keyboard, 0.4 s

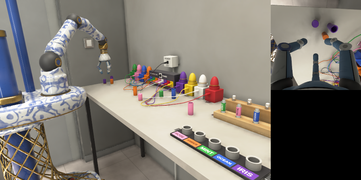R -255 251 1563, 1 100 -1, 100 -1 5, 56, tips 0 -36 147, 31 18 147, -32 18 147. Base. Camera 360, -2 26 97, 100 7 0

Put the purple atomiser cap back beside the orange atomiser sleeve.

> a27 f34 w41 e2 x1
